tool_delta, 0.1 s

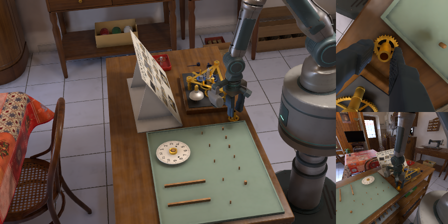R 214 1205 1538, 0 100 0, -82 1 -57, 30. Base. Camera 1242, -3 61 79, 100 5 0

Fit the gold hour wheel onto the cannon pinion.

R500498508500500500500 B500500500
